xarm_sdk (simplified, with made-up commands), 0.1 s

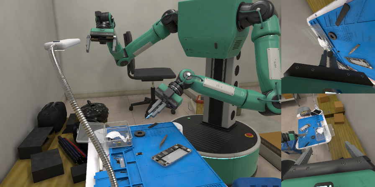R 594 -278 329, 54 50 -68, 73 -67 8, 110. L 596 42 93, 82 -18 -54, -14 85 -51, 9. Camera 1198 578 410, -68 -68 -28, -70 71 -3
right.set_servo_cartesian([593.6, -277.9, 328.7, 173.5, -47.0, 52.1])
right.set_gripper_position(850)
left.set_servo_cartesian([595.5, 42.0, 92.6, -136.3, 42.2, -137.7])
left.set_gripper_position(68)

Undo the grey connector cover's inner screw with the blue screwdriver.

right.set_servo_cartesian([593.5, -277.9, 328.7, 173.4, -47.0, 52.2])
left.set_servo_cartesian([605.9, 49.6, 109.6, -131.7, 26.1, -120.9])
left.set_gripper_position(4)
